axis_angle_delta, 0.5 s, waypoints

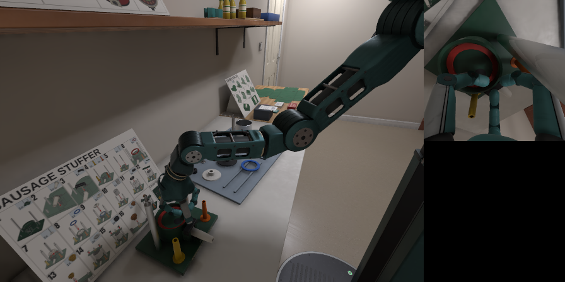R 528 330 928, -11 -5 -99, -93 -35 12, 22, tips 0 -19 136, 17 10 137, -17 10 136. Base. Camera 238 673 1414, 42 -77 -47, -89 -46 -5

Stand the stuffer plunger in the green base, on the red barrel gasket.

position: 0.5 -4.0 14.8; rotation: -0.03 -0.09 -1.00 11.0; gripper: 2.3; thumb: 0.0 0.1 -0.1; index: 0.0 0.0 -0.1; middle: 0.0 0.0 0.0
base: 0.0 0.0 0.0
